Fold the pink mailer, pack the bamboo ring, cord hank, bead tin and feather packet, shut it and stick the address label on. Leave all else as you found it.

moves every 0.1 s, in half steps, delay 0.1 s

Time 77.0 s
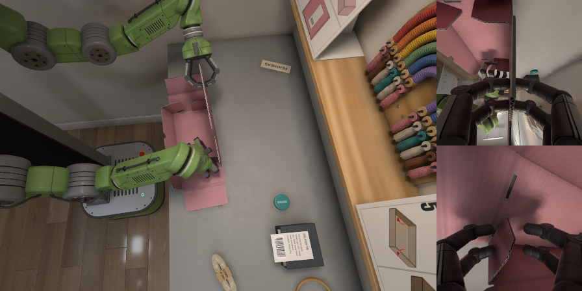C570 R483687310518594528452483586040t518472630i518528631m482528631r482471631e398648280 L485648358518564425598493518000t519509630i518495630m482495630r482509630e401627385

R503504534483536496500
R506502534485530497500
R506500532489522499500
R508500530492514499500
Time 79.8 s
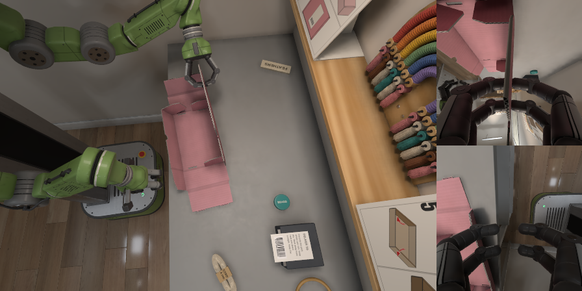C570 R436672281511599503402512483025t518479630i518520630m482520630r482479631e361646274 L485648358519564425598494519000t519509630i518495630m482495630r482509630e401627385

R492500494498494501500
R499500498
hold
hold
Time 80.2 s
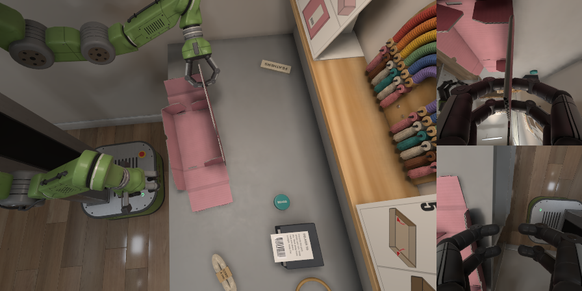C570 R435673280511599503403511480025t518479630i518520630m482520630r482479631e361646274 L485648358519564425598494519000t519509630i518495630m482495630r482509630e401626385

R512528492498498510500
R524558488496496520500e539496503 Le500504500
R523578490494496524500e539498503
R515580495494496521500i500501500m500501500
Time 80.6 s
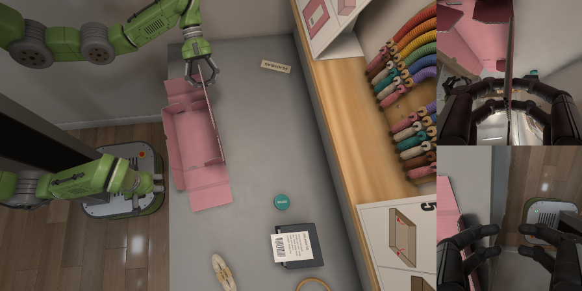C570 R439683278499600500402499478025t518479630i518520630m482520630r482479631e367645274 L485648358519564425598494519000t519509630i518495630m482495630r482509630e401627385

R516552488
R526516478498498504500t500498500i500503500m500503500r500497500
R537496476499500498500t500497500
R548496482500500494500r500497500
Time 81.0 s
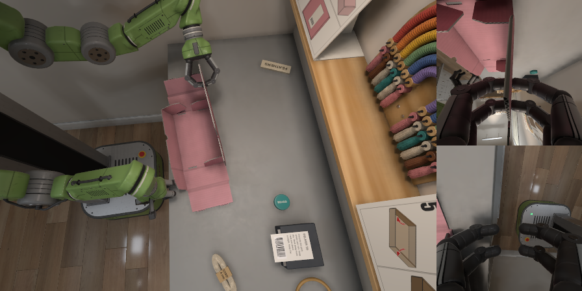C570 R444689275493600499403493477028t518478630i518523630m482523631r482478631e374647274 L485648358519564425598494519000t519509630i518495630m482495630r482509630e401627385

R557494496t500495500i500504500m500504500r500494500
R563492509502500493500t500498500i500502500m500502500r500496500
R560490527501500492500t500494501i500506500m500506500r500491500
R555488542501500492500t500499500i500502500m500502500r500496499
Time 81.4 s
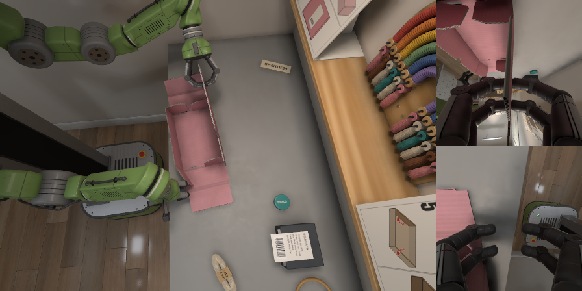C570 R456688276498600500403498477036t518474630i518526630m482526631r482473631e384647275 L485648358519564425598494519000t519509630i518495630m482495630r482509630e401627385

R540486553t500494501i500506501m500506501r500490500
R527486556502500496500t500499500i500501500m500501500r500496500
R511484556t500495502i500506503m500506503r500491503
R500484552t500496502r500493503
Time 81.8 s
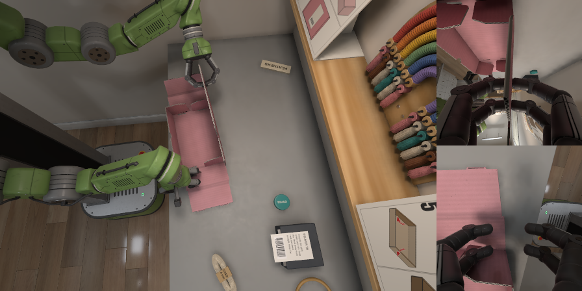C570 R463685287500600500403500477044t518470631i518530631m482530631r482466631e390645277 L485648358519564425598494519000t519509630i518495630m482495630r482509630e401627385

R495490546r500494504
R494498539t500502499i500498498m500498498r500504499
R497504534t500503498i500497499m500497499r500508499
R499506533t500507497i500491497m500491497r500514496
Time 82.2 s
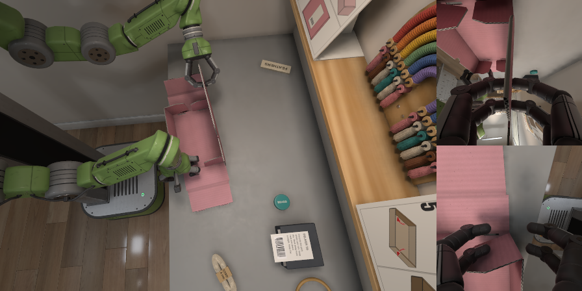C570 R462685296500600500403500477046t518469632i518532632m482532632r482465633e390644280 L485648358519564425598494519000t519509630i518495630m482495630r482509630e401627385

R499504530t500510496i500484495m500484495r500519494
R498500525t500510495i500483493m500483493r500518492
R497500521t500508496i500488493m500486493r500514493
R496500520t500503499i500495498m500492496r500506497
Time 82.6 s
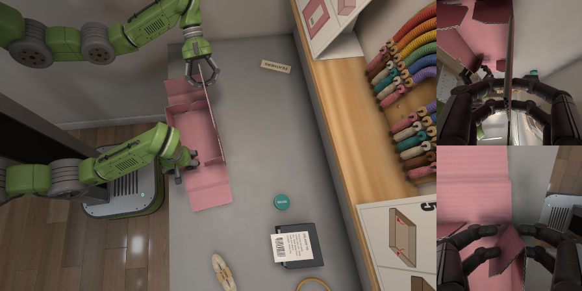C570 R462685301500600500403500477019t518480627i518515626m482518627r482484626e390644281 L485648358519564425598494519000t519509630i518495630m482495630r482509630e401627385

R496500517t500510499i500490497m500487494r500511496
R496498517t500509499
R497498515t500508498i500491496m500489495r500510496 Lt499487491i501520486m501522482r501481488
R499498514t500502499i500496498m500494497r500503499
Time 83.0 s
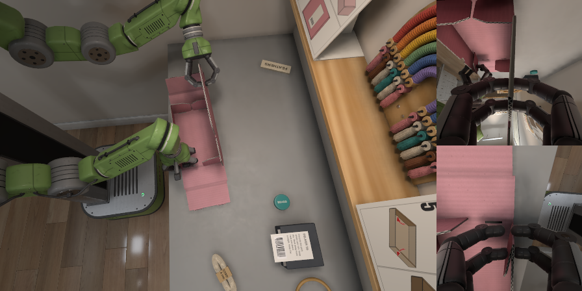C570 R461686304500600500403500477004t518489625i518510625m482512626r482490624e390644282 L485648358519564425598493519000t519510630i518496630m482495630r482509630e401627385

R498498513t500499501i500498499m500495498r500502500
R493498511t500498501m500496498 Li501518486m501522482r501481488
Rt500498501i500499499r500501500
Rt500498501i500501500m500498499r500500501
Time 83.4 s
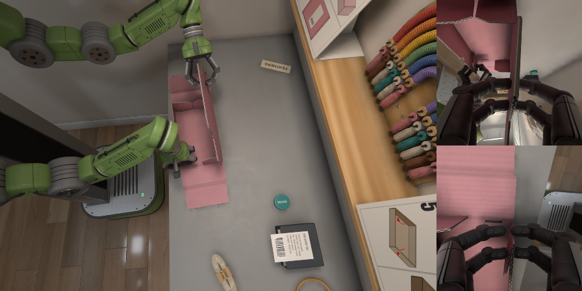C570 R460686305500600500403500477005t518488626i518510625m482512626r482490625e390644282 L485648359519564425598493518000t518511630i518497630m482494630r482509630e401627385

Rt500498501i500501501m500499500r500499501
Rt500498501i500502501
Rt500507500i500493500m500491499r500507499
Rt500507499m500491497
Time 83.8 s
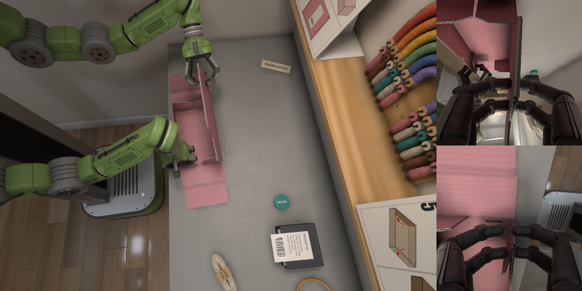C570 R460686305500600500403500477007t518487627i518511625m482512627r482490626e390644282 L485648359519564425598493518000t518511630i518497630m482494630r482509630e401627385

Rt500507499i500493499m500491497
Rt500506497i500488494m500486492r500512493
Rm500486492r500513493
Rm500487492r500512493
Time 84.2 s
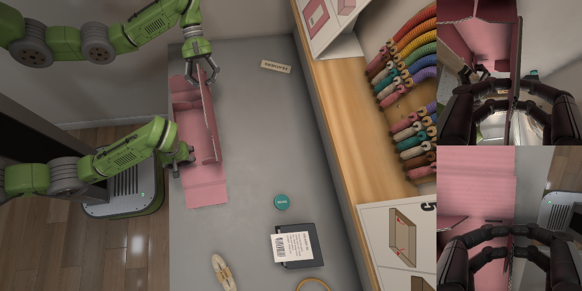C570 R460685305501600500403501477000t518495625i518508626m482511628r482490627e390644282 L485648359519564425598492518000t518511630i518497630m482494630r482509630e401627385

Rt500498501i500495498m500492496r500507497
Rt500494503i500501501m500498499r500501500
Rt500492505i500505503m500502502r500497503
Rt500495503i500503502m500500501r500499501
Rt500502499i500496498m500494497r500505498
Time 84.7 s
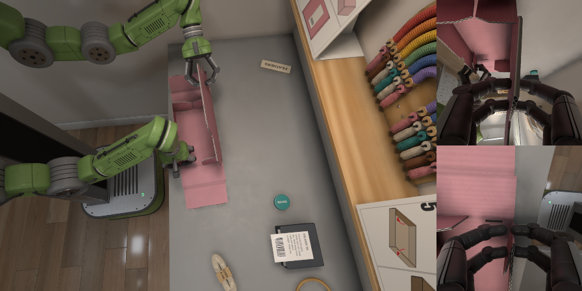C570 R461685305501600500403501477006t519488629i518511628m482513629r482488629e390644282 L485648359519564425598493518000t518511630i518497630m482494630r482509630e401627385

Rt500508495i500489495m500487493r500512493
Rt500509494i500487493m500485491r500513492
Rt500508497i500486494m500484492r500514493
Rt500504499i500489495m500485493r500513493
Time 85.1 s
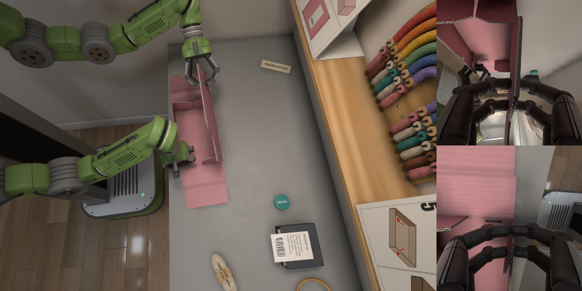C570 R460685305501600500403501477000t519496626i518508627m482511628r482490628e390644282 L485648359519564425598493518000t518511630i518497630m482494630r482509630e401627385

Rt500500502i500494498m500491496r500508497
Rt500497502i500497500m500494498r500505498
R503502503t500495502i500500501m500497498r500503499
R506502500t500494503i500502502m500500501r500500501
R507500496t500488503i500510503m500507502r500491502
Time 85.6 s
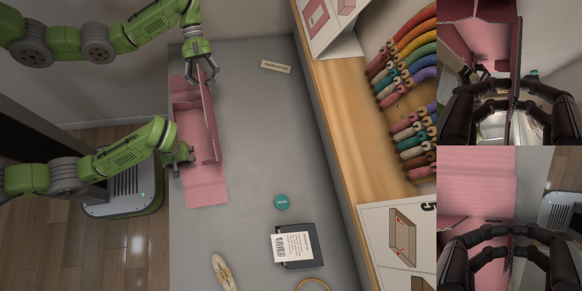C570 R461685305501600500403501477002t519491628i518510628m482512629r482491629e390644282 L485648359519564425598492518000t518511630i518497630m482494630r482509630e401627385

R508500491t500495502i500505502m500502501r500495502
R504502483t500492501i500510502m500507501r500490502 Lt501485489m500522481
R502500477t500499500i500505501m500503500r500495501
R502498472t500493500i500508500m500508500r500490500
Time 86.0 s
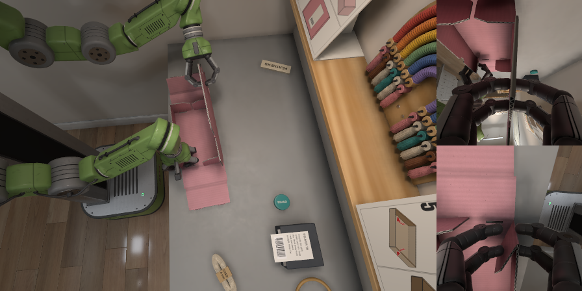C570 R462685302500600501403500477020t519482631i518519631m482519631r482481631e390644281 L485648358519564425598493519000t519510630i518496630m482495630r482510630e401627385

R502498469t500499500i500501500m500503500r500495500
R501496465t500493500i500505500m500507499r500493499
R499492462t500490501i500509500m500512499r500492500
R502494456t500486504i500514504m500518503r500489504
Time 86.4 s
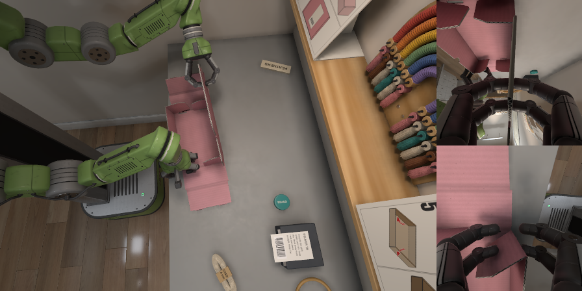C570 R462684296501600501403501477032t519476631i518524631m482527631r482473631e390644279 L485648358519564425598493519000t519510630i518496630m482495630r482510630e401627385

R503498455i500511504m500511504
R502494469m500503503
R500484487t500501498i500498497m500493497r500502497
R499474498t500506496i500495496m500492496r500505496
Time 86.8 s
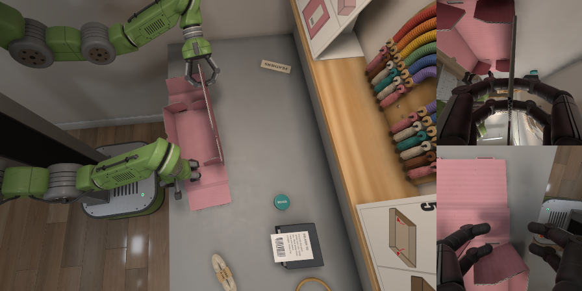C570 R463683289500600501403501477052t519466634i518534634m482536634r482466634e390643278 L485648358519564425598493519000t519510630i518496630m482495630r482510630e401627385

R498468501m500493497
R499466498t500503498i500496499m500495499r500504499
R499466498500504500500t500500499i500495500m500495500r500505500
R500466500500528500500i500495500m500495500r500505500
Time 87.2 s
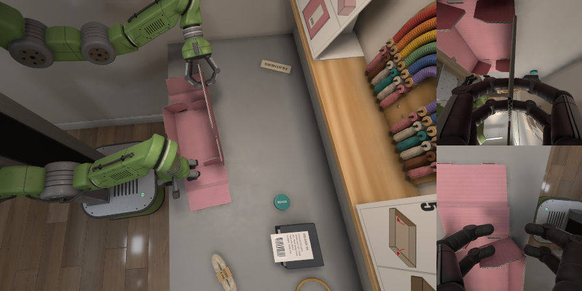C570 R463676289501600500403501478041t519471630i518528631m482528631r482472631e391639278 L485648358519564425598493519000t519510630i518496630m482495630r482510630e401627385

R500466503500552500500t500503500i500495500m500495500r500505500
R504468507501568502500t500506501i500495500m500495500r500505500
R508472512501574502500t500505501i500495500m500495500r500505500
R511480519500576500500t500503500i500495500m500495500r500505500
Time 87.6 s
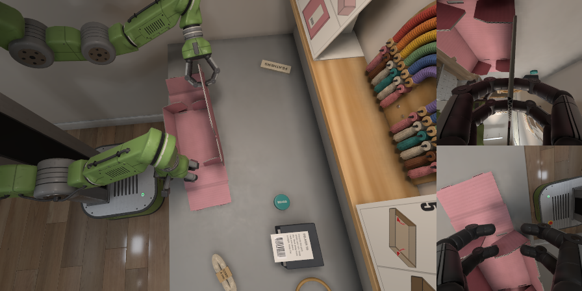C570 R464670291500600501402500521030t519476631i518522631m482522631r482477631e392632278 L485648358519564425598493519000t519510630i518496630m482495630r482510630e401627385

R515486524500576500500t500503500i500495500m500495500r500505500
R518492527500576500500t500503500i500495500m500495500r500505500
R518496527500574500500t500504500i500495500m500495500r500505500
R516498528502574499500t500504500i500495500m500495500r500505500
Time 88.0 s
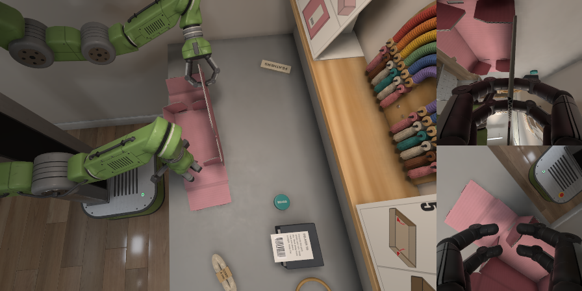C570 R467668296500600500427500569021t519479631i518517631m482517631r482483631e395627280 L485648358519564425598493519000t519510630i518496630m482495630r482510630e401627385

R516498528502576499500t500504500i500495500m500495500r500505500
R516498528502576499500t500504500i500495500m500495500r500505500
R516498525502572499500t500504500i500495500m500495500r500505500
R513500521502558499500t500505500i500495500m500495500r500505500
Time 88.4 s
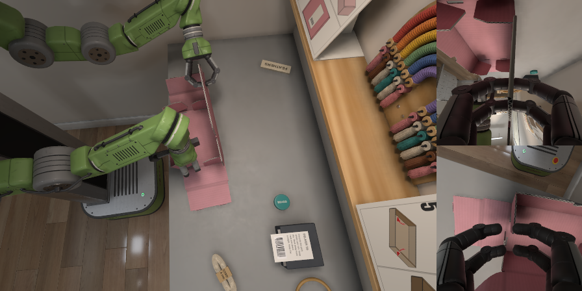C570 R471668302500600500473500596010t519484631i518511631m482511631r482489631e398623283 L485648358519564425598493519000t519510630i518496630m482495630r482510630e401627385

R509500513500538500500t500505500i500495500m500495500r500505500
R502498506500520500500t500505500i500495500m500495500r500505500
R500498500t500505500i500496500m500496500r500504500
Rt500505500
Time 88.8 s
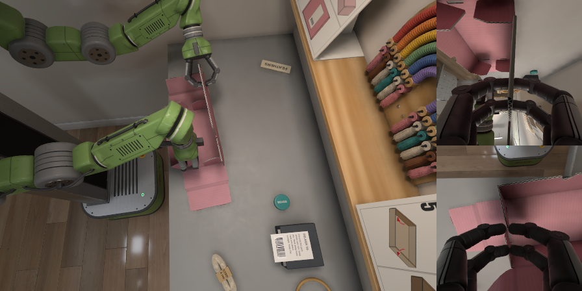C570 R472668304500600500491500600000t519490631i518505631m482507631r482493632e399621284 L485648358519564425598493519000t519510630i518496630m482495630r482510630e401627385

R499500498t500505499
R497502500503498500500t500501499i500497499m500496498r500504498
R491518505517496501500t500502498i500495497m500494497r500506497e488490489 Le502504499
R487534509528496502500
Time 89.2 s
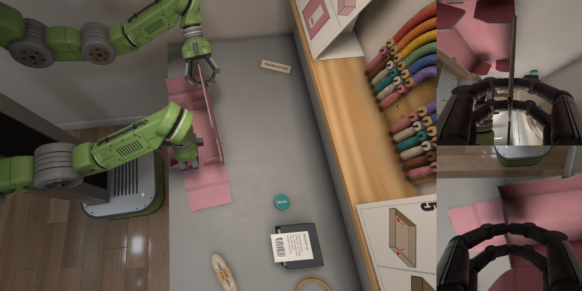C570 R472669305500600504490496599000t519492631i518505631m482506631r482494632e398621283 L485648358519564425598493519000t519510630i518496630m482495630r482510630e401627385

R495534507523498502500m500495497
R508528503
R521520506r500505497
R525520505m500496497
